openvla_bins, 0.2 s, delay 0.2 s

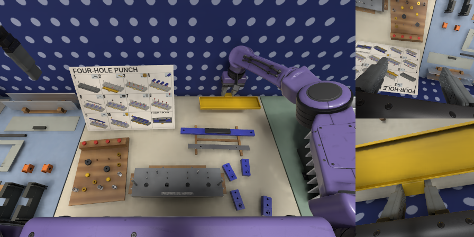R 242 -119 810, 0 54 84, -100 1 0, 35. L -377 -104 379, 0 54 84, -100 0 0, 94. Base. Head 0 57. Camera 718, 0 -54 -84

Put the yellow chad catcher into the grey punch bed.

125 153 106 127 104 90 4 128 128 128 128 128 128 255 128 128 128 128 128
